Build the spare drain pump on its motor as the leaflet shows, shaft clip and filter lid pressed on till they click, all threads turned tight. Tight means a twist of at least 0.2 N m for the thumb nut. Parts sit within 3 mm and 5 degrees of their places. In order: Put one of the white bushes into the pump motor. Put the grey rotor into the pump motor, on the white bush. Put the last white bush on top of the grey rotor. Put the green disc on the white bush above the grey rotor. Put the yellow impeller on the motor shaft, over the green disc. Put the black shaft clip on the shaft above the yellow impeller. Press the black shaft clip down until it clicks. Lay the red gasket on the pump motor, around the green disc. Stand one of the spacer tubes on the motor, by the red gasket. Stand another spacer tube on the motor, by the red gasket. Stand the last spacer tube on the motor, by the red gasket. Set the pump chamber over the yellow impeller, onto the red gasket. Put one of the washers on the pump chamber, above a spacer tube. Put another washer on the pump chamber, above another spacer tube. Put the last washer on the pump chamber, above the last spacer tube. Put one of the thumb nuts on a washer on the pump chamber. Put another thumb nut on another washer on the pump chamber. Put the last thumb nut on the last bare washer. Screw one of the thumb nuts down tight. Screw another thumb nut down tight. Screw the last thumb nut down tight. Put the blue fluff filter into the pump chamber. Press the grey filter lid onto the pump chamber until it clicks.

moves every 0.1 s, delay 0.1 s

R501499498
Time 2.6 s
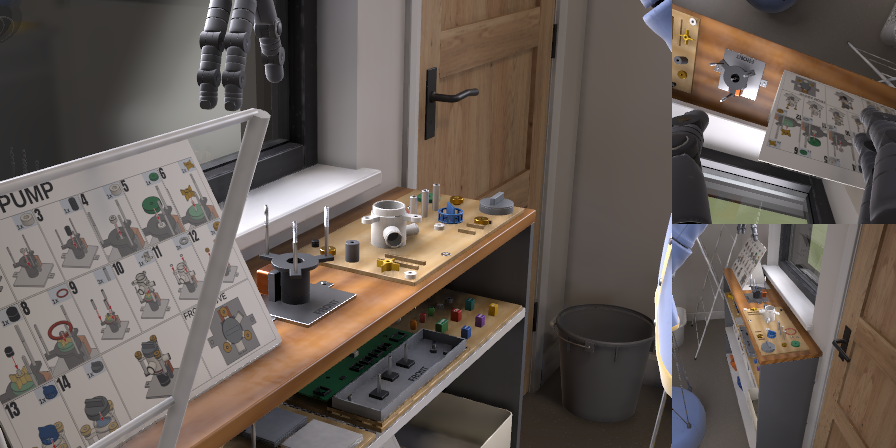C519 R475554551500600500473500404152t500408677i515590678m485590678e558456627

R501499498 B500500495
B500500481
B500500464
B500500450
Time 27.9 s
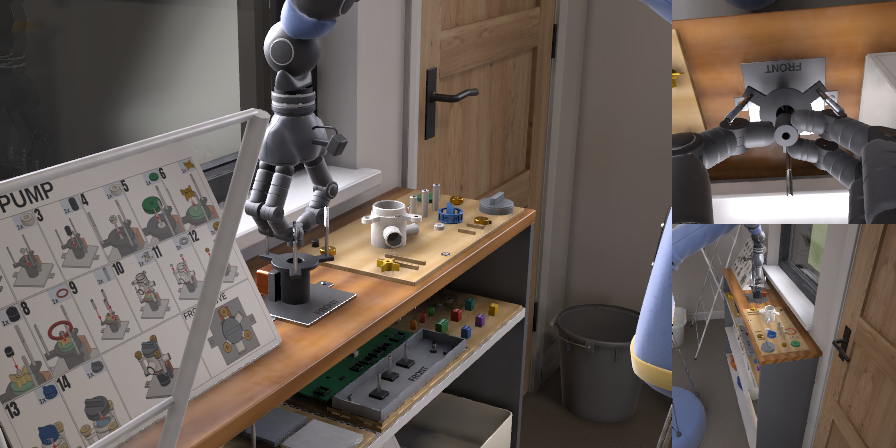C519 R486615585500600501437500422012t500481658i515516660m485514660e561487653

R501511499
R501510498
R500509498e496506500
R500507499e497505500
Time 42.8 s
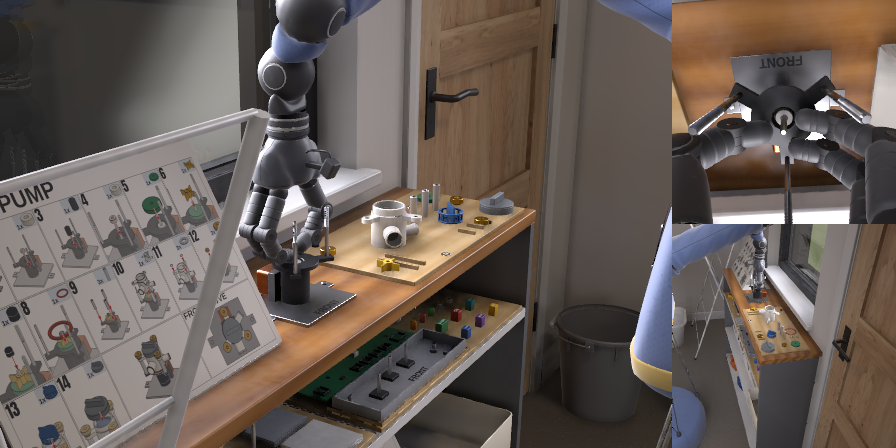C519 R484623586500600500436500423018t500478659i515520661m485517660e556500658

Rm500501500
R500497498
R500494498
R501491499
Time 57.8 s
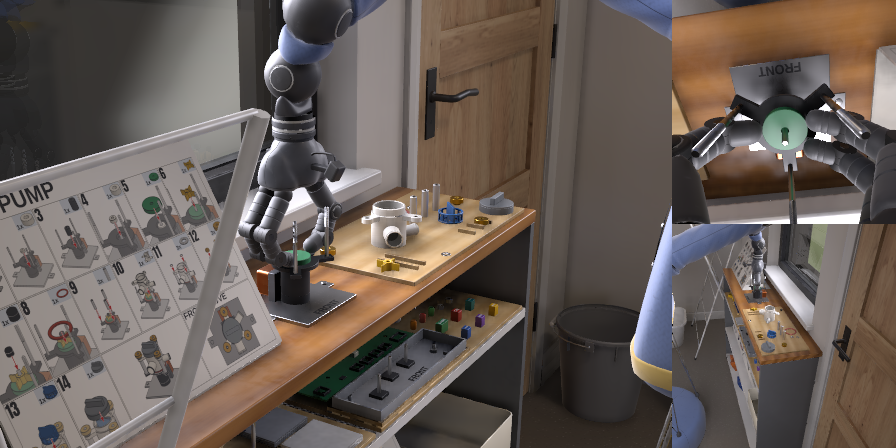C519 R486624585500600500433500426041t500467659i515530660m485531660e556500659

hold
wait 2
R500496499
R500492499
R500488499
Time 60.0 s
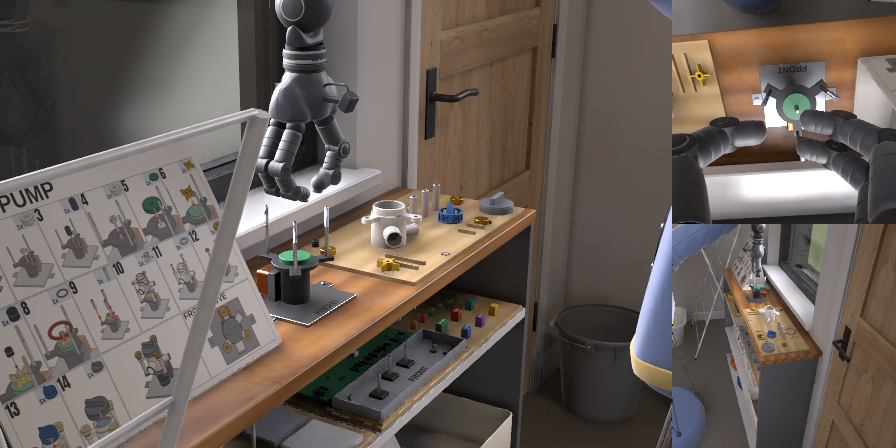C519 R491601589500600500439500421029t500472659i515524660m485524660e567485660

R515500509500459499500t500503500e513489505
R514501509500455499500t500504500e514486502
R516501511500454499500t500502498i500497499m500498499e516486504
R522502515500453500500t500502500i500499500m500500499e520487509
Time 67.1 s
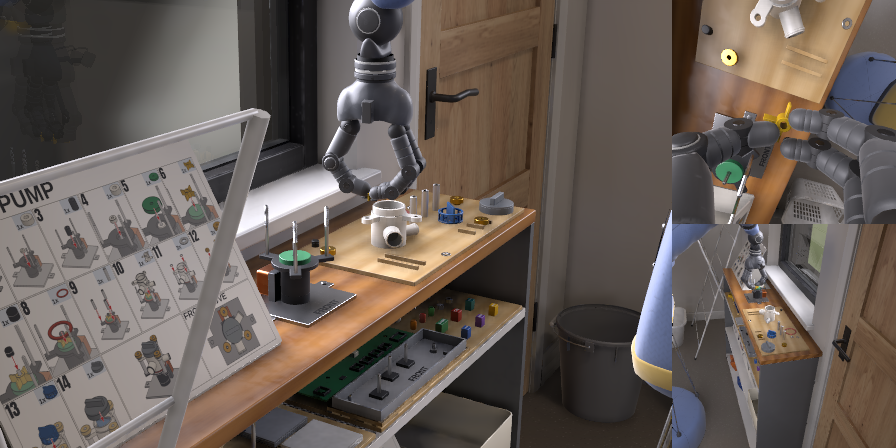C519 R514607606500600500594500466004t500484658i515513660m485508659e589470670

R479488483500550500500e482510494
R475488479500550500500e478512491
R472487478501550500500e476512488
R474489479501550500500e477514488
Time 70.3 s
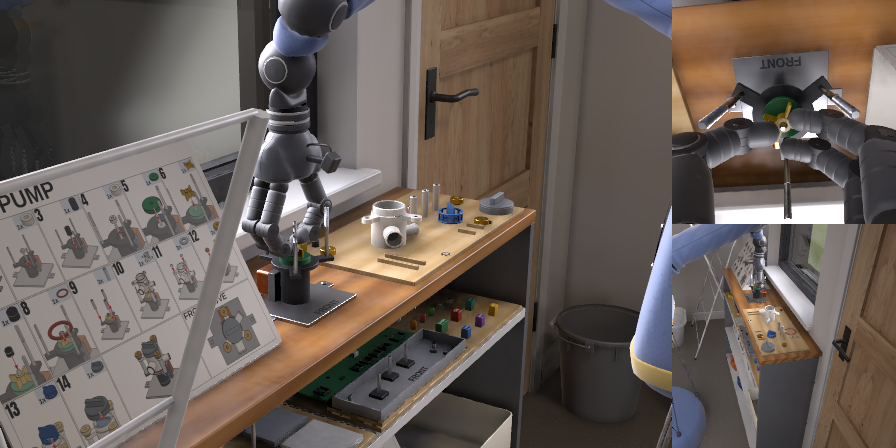C519 R484621585500600500436500423004t500484659i515513660m485507659e557498658

R500499499t500501499i500498499
Rt500501500i500499500
Rt500498500i500501500m500502500
Rt500497500i500503500m500503500
Rt500496500i500504500m500505500
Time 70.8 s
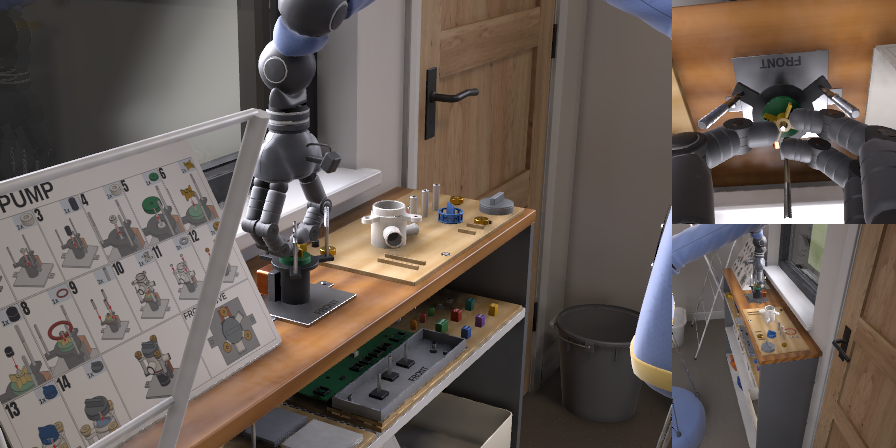C519 R484621585500600500436500423005t500483659i515514661m485508659e557498658

Rt500495500i500506500m500510501
Rt500497500i500504500m500509501
Rt500499500
Rm500503501
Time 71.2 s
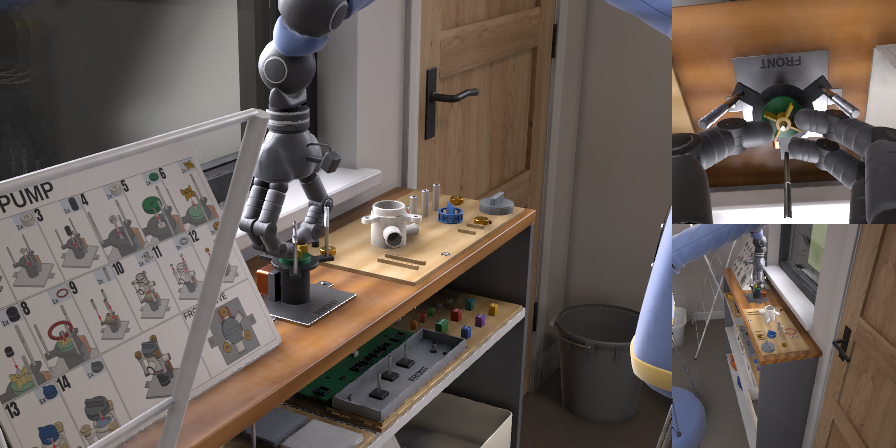C519 R484621585500600500436500423018t500478659i515520661m485517659e557498658

hold
R500498498
R500495498m500501500
R500491499
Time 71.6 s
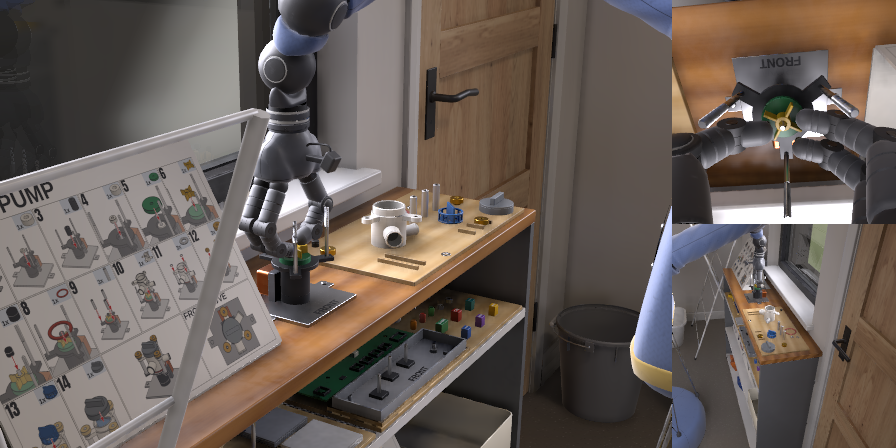C519 R484620585500600500436500423019t500478659i515520661m485519660e557498658

R500489499
R500485499
R501480498e505488497
R501476498e506486496
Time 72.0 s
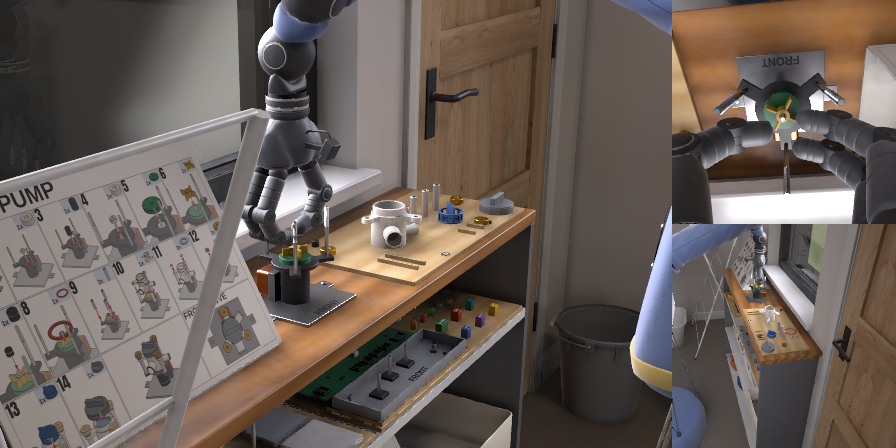C519 R484615585500600500436500423020t500478659i515520661m485520660e558496658

R500475499e506487496
R500478499e505490497
R500483499
R500488499
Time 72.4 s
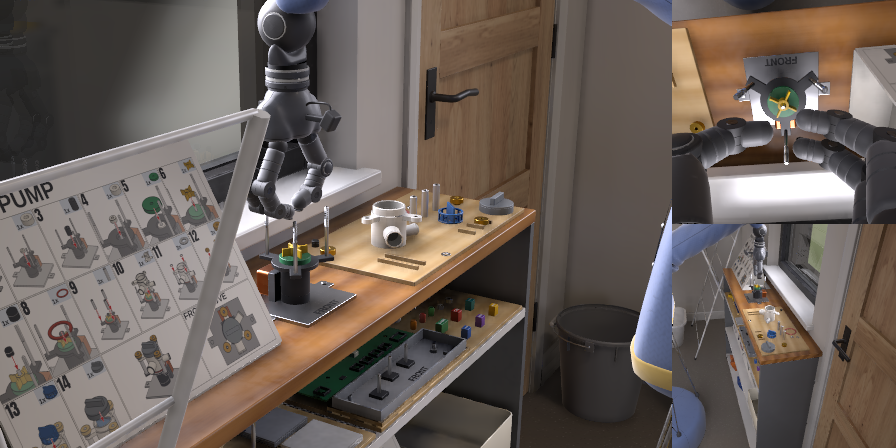C519 R484606585500600500436500423020t500478659i515520661m485520660e561489656

hold
hold
hold
R501490501t500501500i500499500m500499500
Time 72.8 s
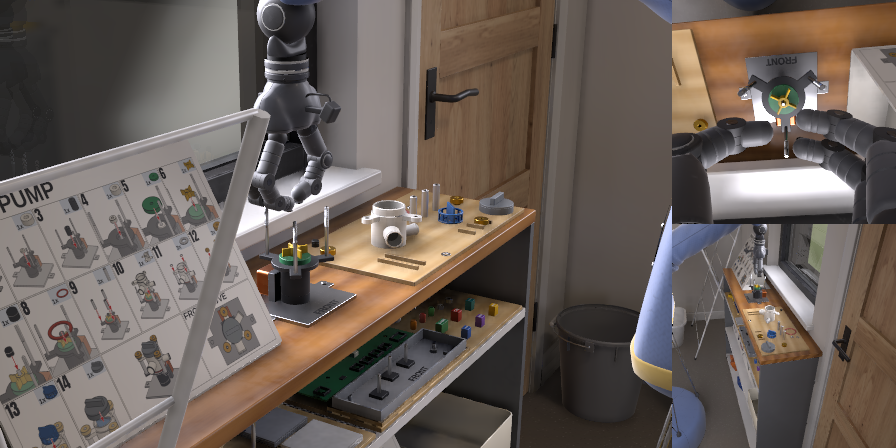C519 R484604585500600500436500423020t500478659i515520661m485520660e562488656

R502483505500499500500
R504487516500494500500
R505499525500487499500
R504505522500472499500e511493507
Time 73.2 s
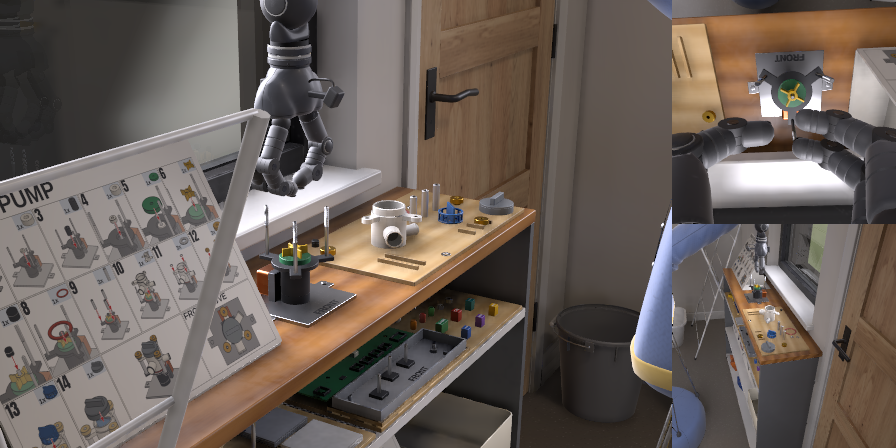C519 R485600590500600500441500419018t500479659i515519661m485519660e565485658

R503506514500458500500e509489499
R503507511500452500500e508489498
R503509514500451500500e507491500
R505514521500451500500e508493503
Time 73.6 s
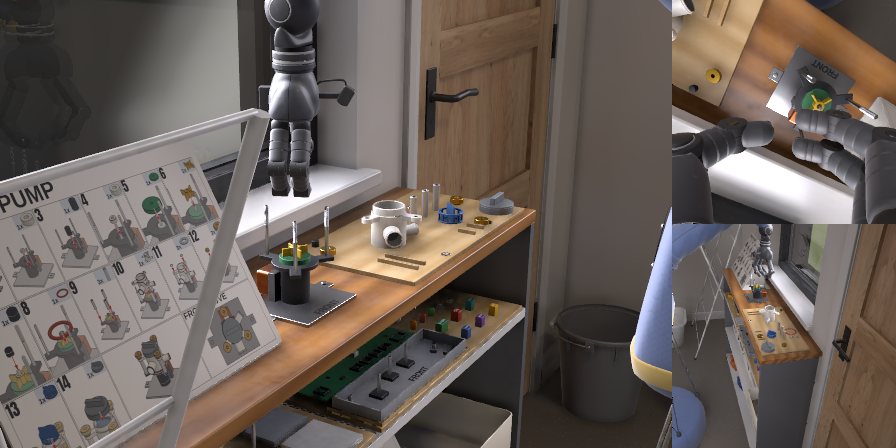C519 R486603598500600500498500400018t500479659i515519661m485519660e570481659

R506518526500452500500e508495505
R506519527500453500500e507497505
R505519527500453500500e506497504
R505519526500453500500e505497503
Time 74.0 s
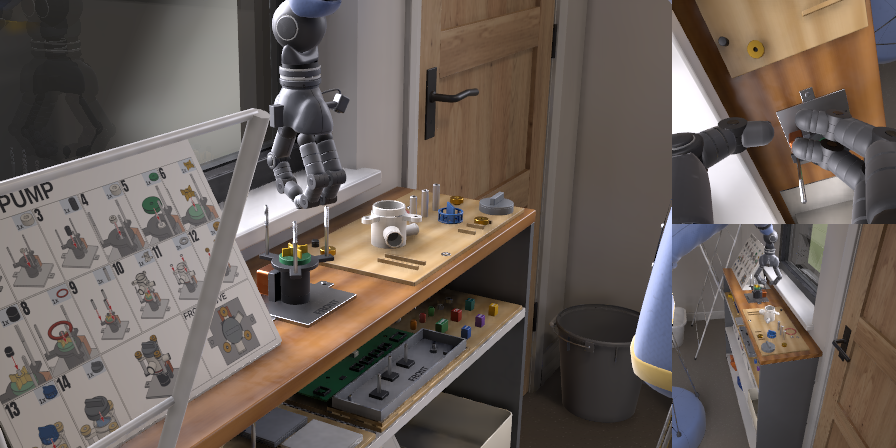C519 R488611609501600500565500424018t500479659i515519661m485519660e573478661

R506519527500452501500e505496503
R506518527500452501500e505496502
R506518527500453500500e503498500
R506519526500453500500e501499499
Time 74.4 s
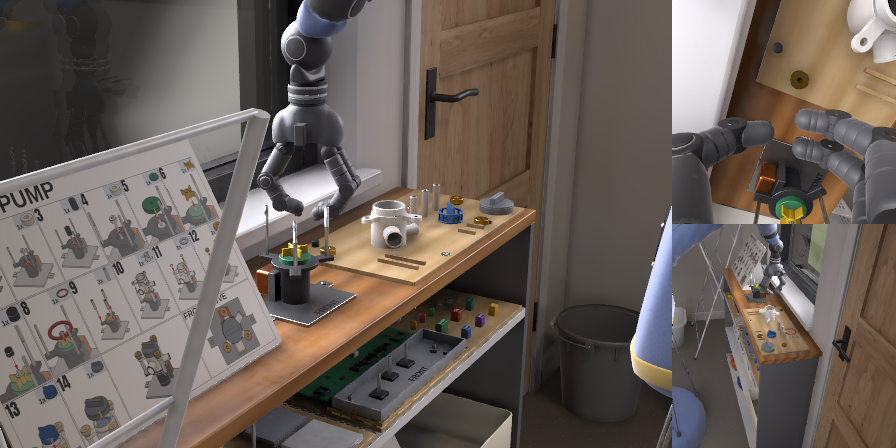C519 R490620621500600500599500485018t500479659i515519661m485519660e576475662

R505519526500453500500e500498498
R505518526500454500500e499498497
R505517524500457501500
R505513520500464501500e499503503
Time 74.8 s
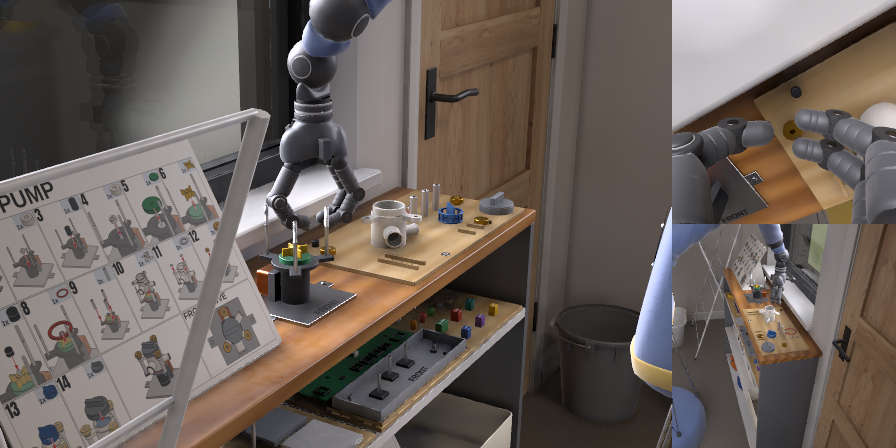C519 R492629633501600500586500551018t500479659i515519661m485519660e577474660

R504509514501474500500e499509511
R502505507501486500500e499511513
R501502502500495500500
R500499499500499500500
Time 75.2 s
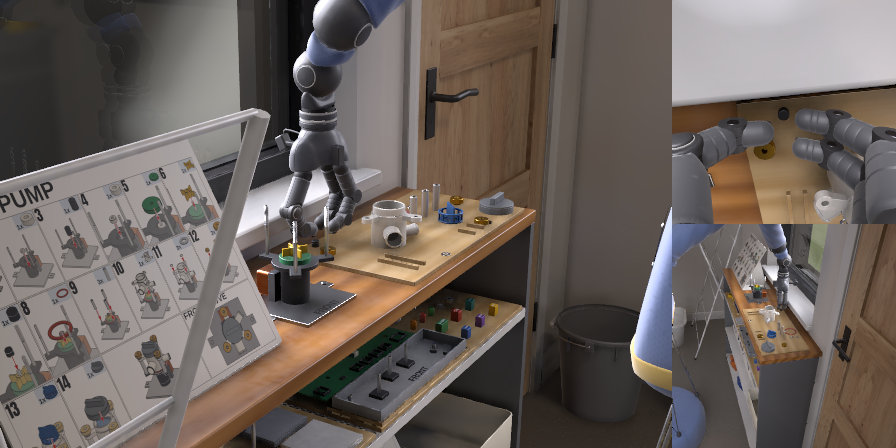C519 R493633639500600500565500576018t500479659i515519661m485519660e577476663

hold
hold
hold
R501503498e497508505
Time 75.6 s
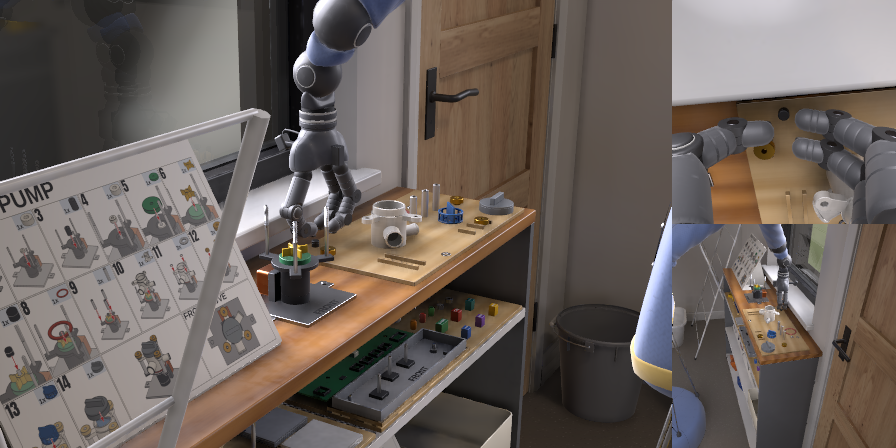C519 R493633638500600500565500576018t500479659i515519661m485519660e577476664

R501506497e496513510
R500509497e495516512
R500510498e495517512
R501510499e496517513
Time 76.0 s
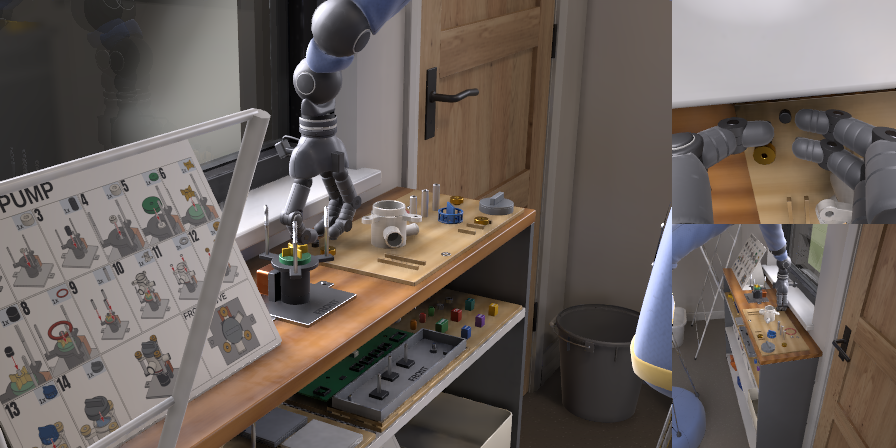C519 R493636638500600500565500576018t500479659i515519661m485519660e576480667

R501508499e496516512
R500505499e497514511
R500503498e498514510
R500502498e498510507
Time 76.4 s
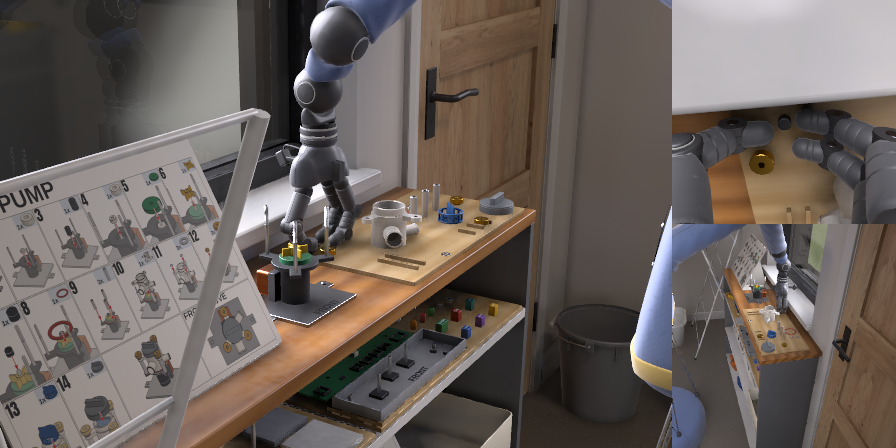C519 R493639638500600500565500576018t500479659i515519660m485519660e575485671

Ri500499500
hold
hold
R500500499t500504500i500496500m500496500e499507505
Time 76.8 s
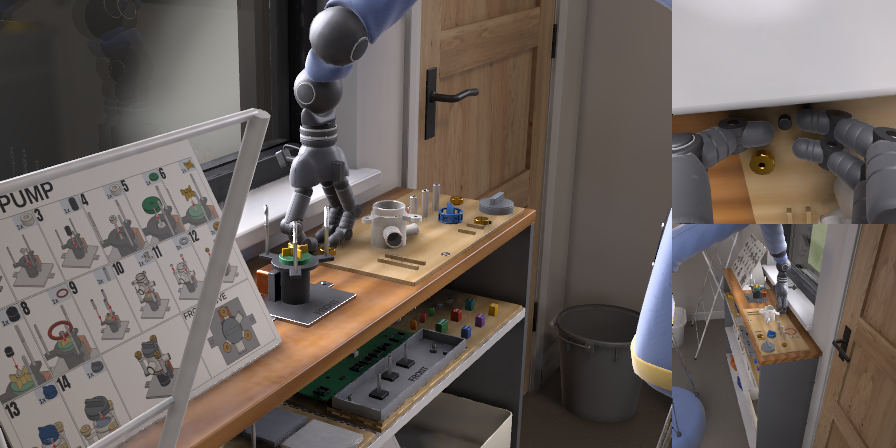C519 R493639638500600500565500576018t500479658i515520660m485519660e575487673

R500498499i500495500m500495500e500509508
Rt500504500i500495500m500495500
Rt500504500i500495500m500495500
Ri500495500m500495500
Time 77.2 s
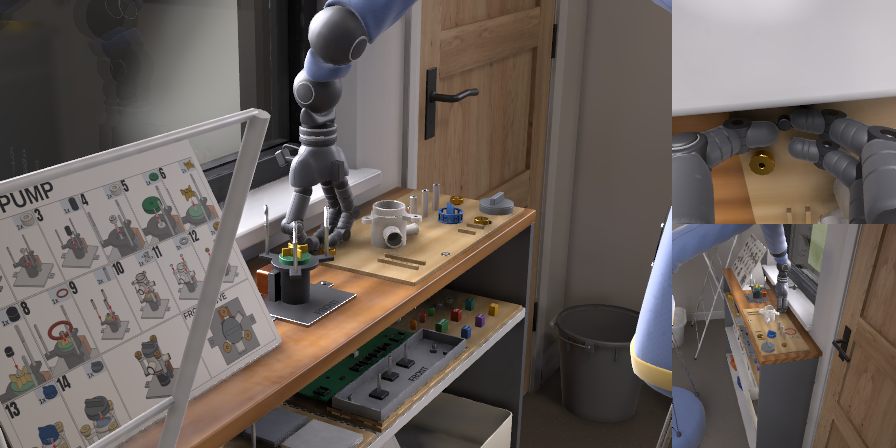C519 R493639638500600500565500576009t500483658i515515660m485514660e576489675

Rt500500501i500498500m500495500
Rt500498500i500501500m500495500
Rt500501499i500498499m500500499
Rt500503498i500497498m500500499
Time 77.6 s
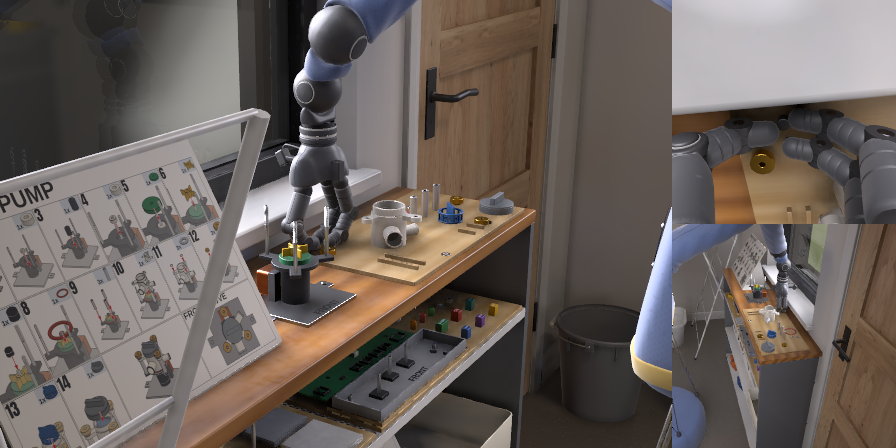C519 R493639638500600500565500576005t500484659i515514661m485509660e576488675

hold
R501497498t500503499i500497499m500499500e500506505
R501495498e501508508
R500494499e502508509
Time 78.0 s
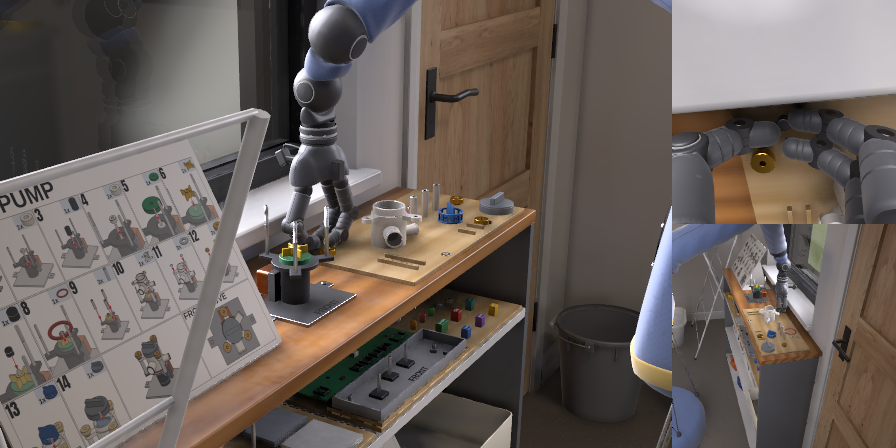C519 R493638638500600500565500576003t500485658i515513660m485509659e576489675

R500492499t500503499i500496499e502508509
R501490499e503507508
R500488498e503505507
R500489498e502502504
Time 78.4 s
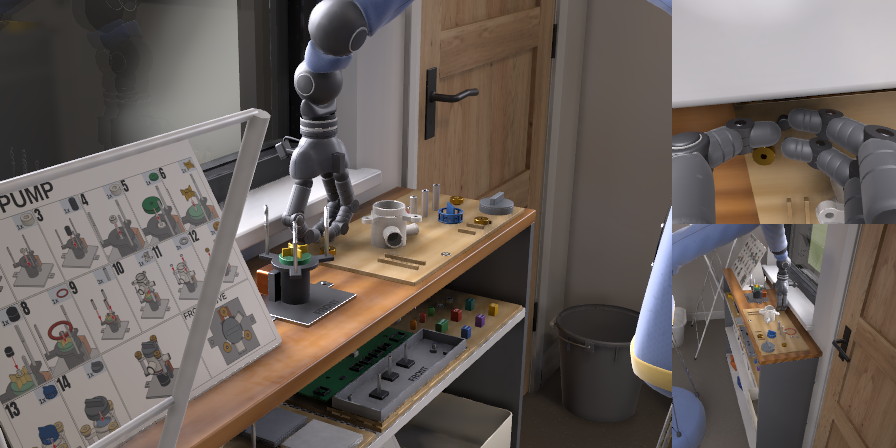C519 R493635638500600500565500576003t500485659i515513661m485508659e578491679

R500491498
R500495499
hold
hold
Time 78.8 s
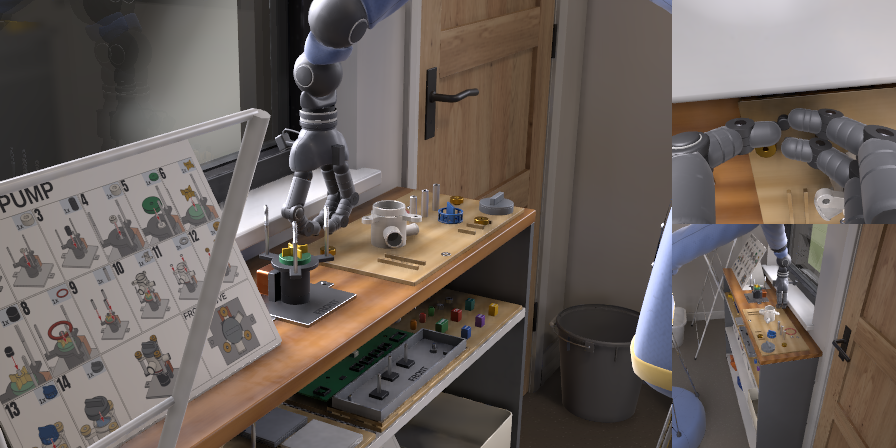C519 R493632638500600500565500576003t500485659i515513661m485508659e579491680

hold
R500496495500507500500
R499492489500516500500
R497487482500527500500i500495498m500499500
R496484477501536500500
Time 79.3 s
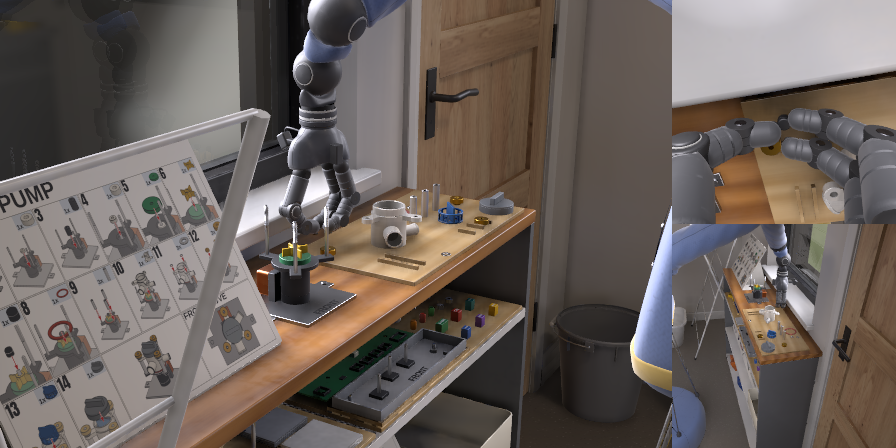C519 R493631636500600500573500568003t500485659i515513661m485508659e579491680

R495481474501542500500e492513502
R495480472500545500500e491513501
R495480472500546500500e490509497
R495480471500546500500e489506493
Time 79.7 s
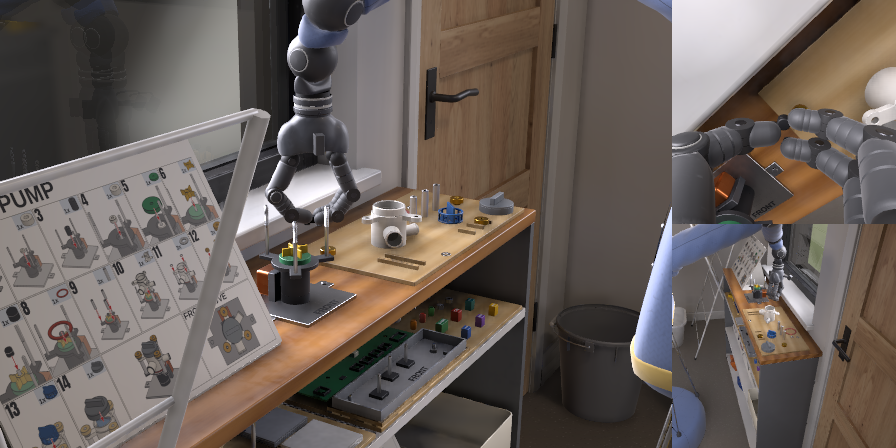C519 R491623626500600500599500516002t500485659i515513661m485508659e576495680

R495480471501546500500
R496480471501546500500
R495480471500546500500
R495480472500546500500e488505490
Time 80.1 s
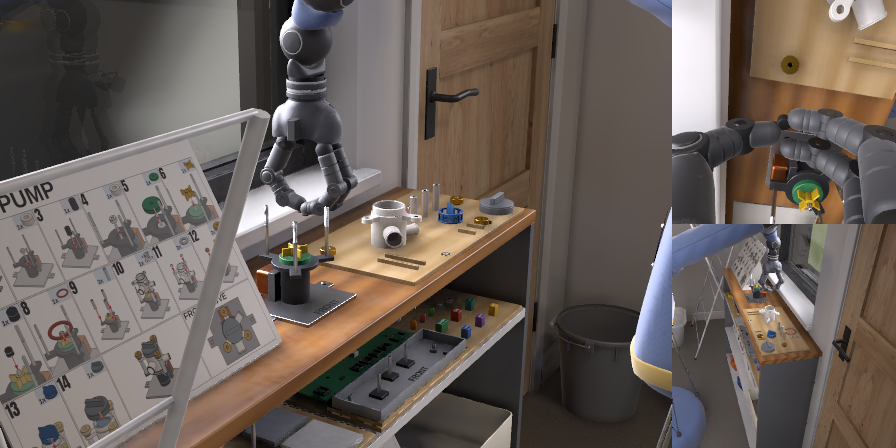C519 R489615614500600501586501449002t500485659i515513661m485508659e572496677

R495480472500547500500e488503488
R495480471500546500500e487503487
R496482474500546500500e488505489
R497486479500547500500e489507492
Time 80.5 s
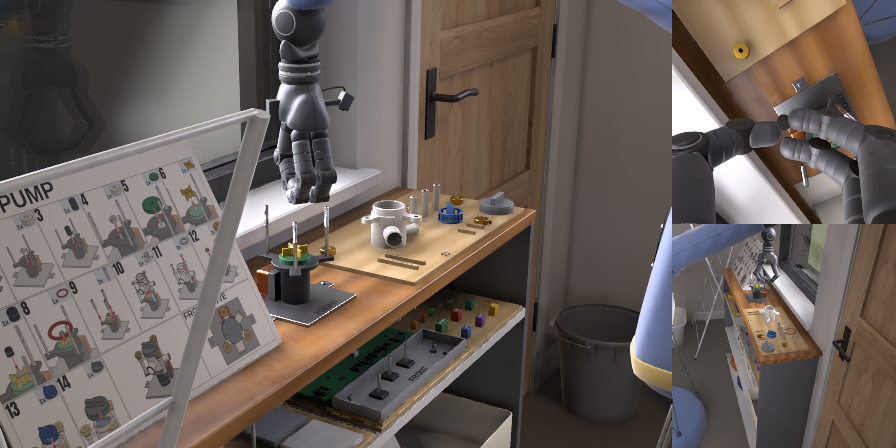C519 R487607603500600500533500406002t500485659i515513661m485508659e567497672

R498489484500548500500e491505493
R498492487500545500500e493502493
R498494487500540500500e495498491
R498496485500530500500e497488486
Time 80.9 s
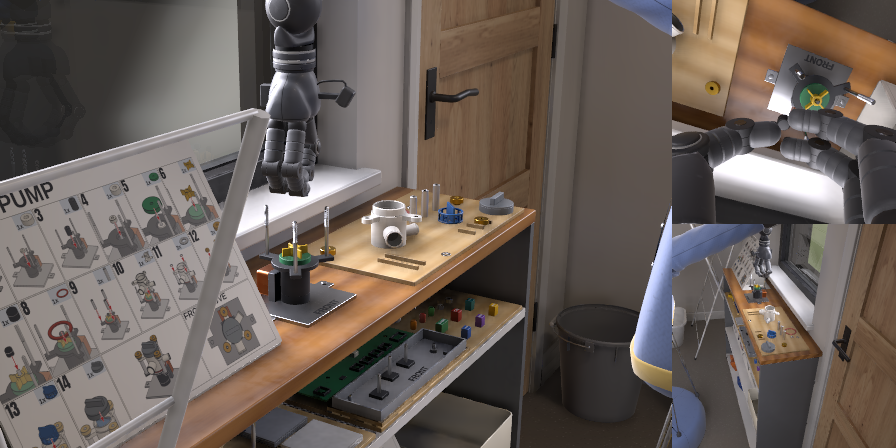C519 R486602596500600500465500406002t500485659i515513661m485508659e564498669

R497499483500520500500e498481480
R497506480500510500500e496483478
R497516480e494489479
R498524487e493498486
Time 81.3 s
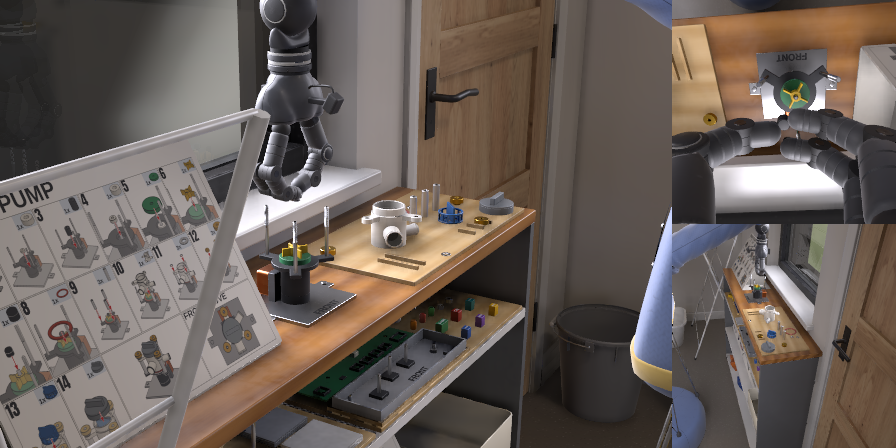C519 R485603589500600500437501422002t500485659i515513661m485508659e562492660

R500527494e492509497
R500524498e492514503
R501517499
R501508498
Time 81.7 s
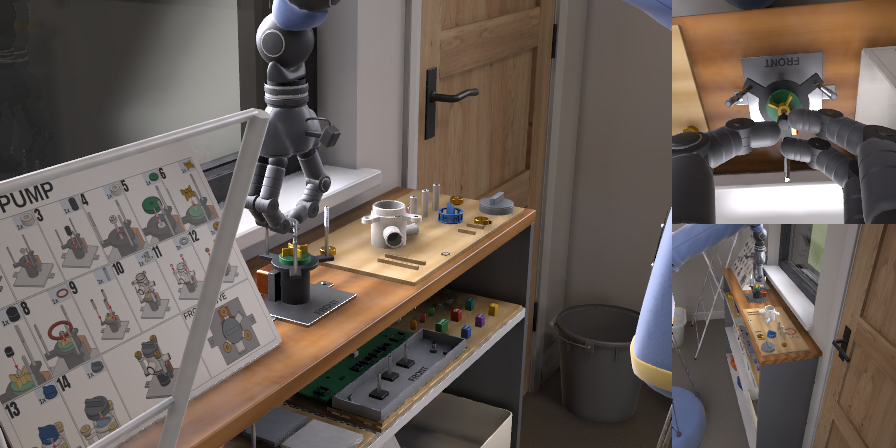C519 R484613586501600500437501423002t500485659i515513661m485508659e559493656

hold
hold
hold
hold
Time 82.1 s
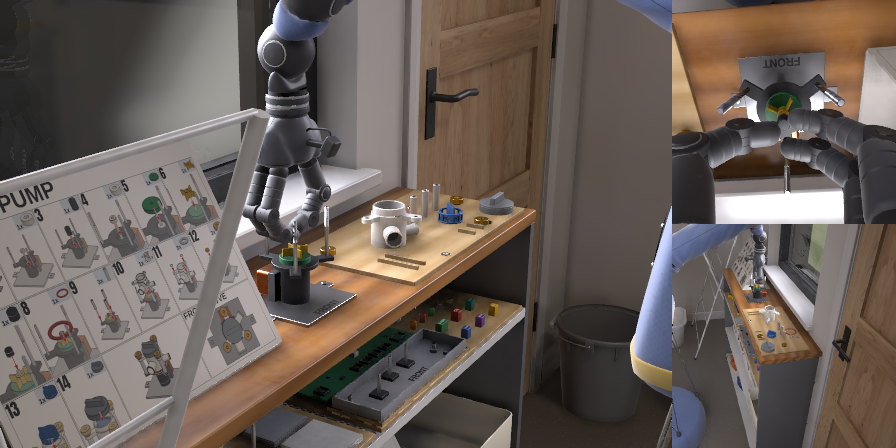C519 R484615585500600500437500422002t500485659i515513661m485508659e559494657

R499500500
R499501499
R500502499
R501503498
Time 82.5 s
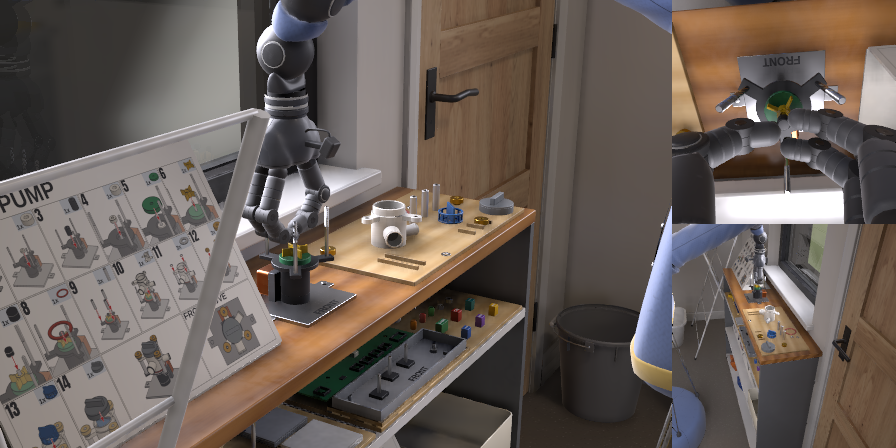C519 R484616586500600500437500422002t500485659i515513661m485508659e558494657

R501504499
R500504499
R500503499
hold
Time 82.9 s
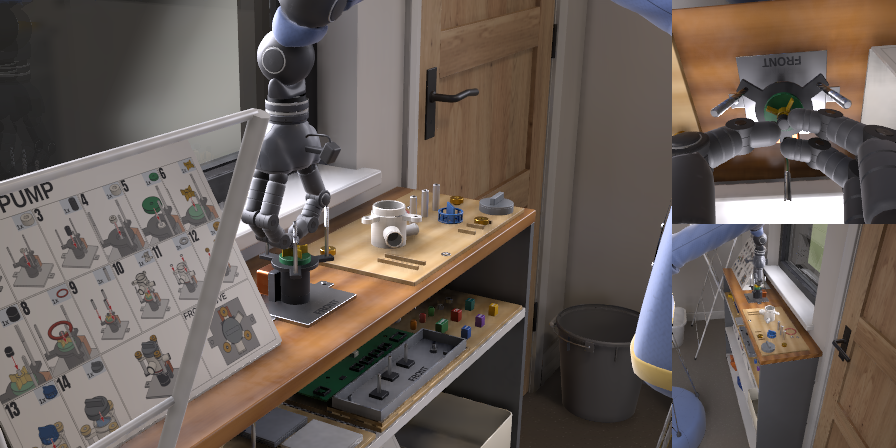C519 R484618586500600500437500422002t500485659i515513661m485508659e558496657

hold
R500500498500501500500t500502499i500496498
Rt500501500i500499499
Rt500499500i500501500m500501500
Rt500498500i500502500m500503500
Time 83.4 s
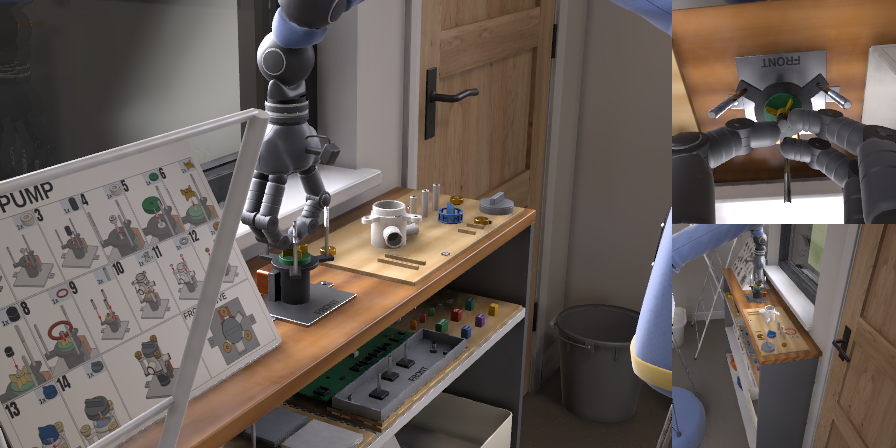C519 R484618586500600500436500423002t500485659i515513661m485508659e558496657

Rt500496500i500504500m500504500
Rt500495500i500505500m500505500
Rm500507501
Rt500499500i500501500
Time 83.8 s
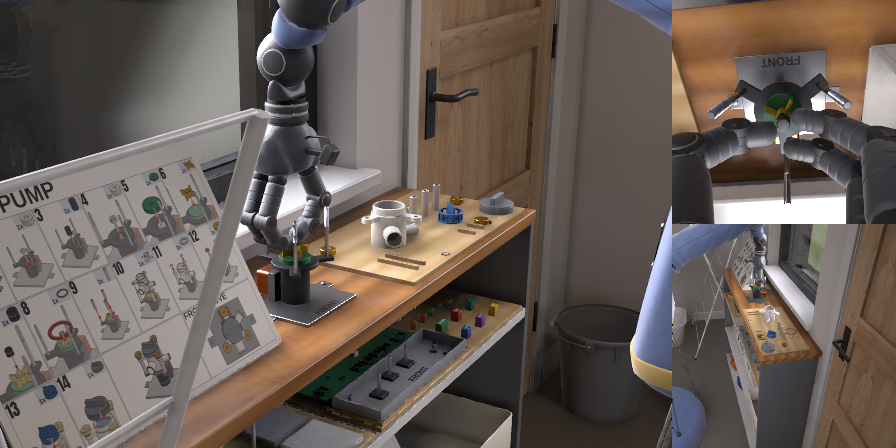C519 R484618585500600500436500423010t500481659i515517661m485511659e558496657

Rt500501500
Ri500499499m500502500
R501498499
R500493499
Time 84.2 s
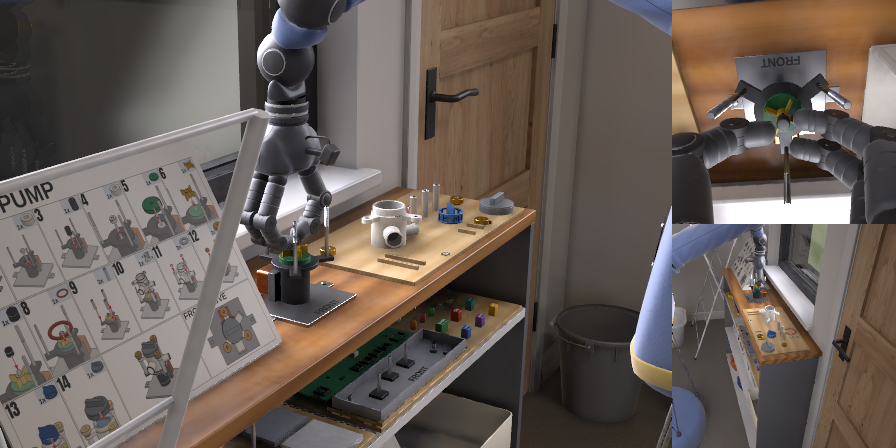C519 R484618585500600500436500423014t500481659i515518660m485517660e558496657

R500487498
R499489492
R497495487
R497501488
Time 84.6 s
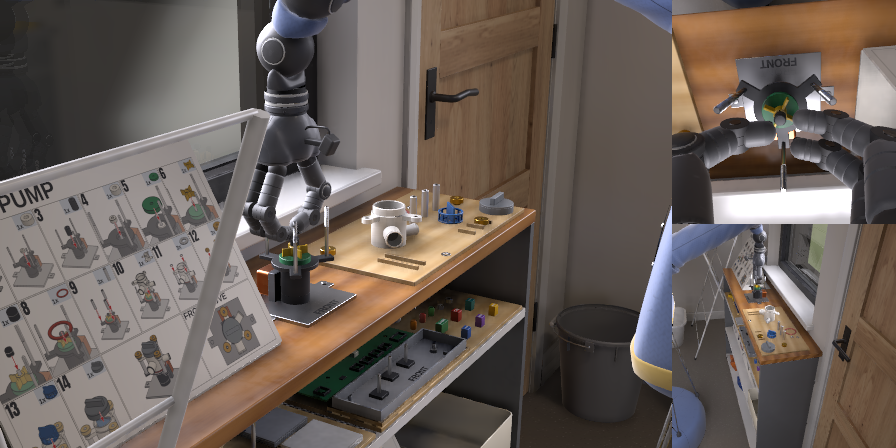C519 R484615584500600500436500423014t500481659i515517660m485517660e558494657

R499505493
R500506498
R500506499
R500507499e498504499
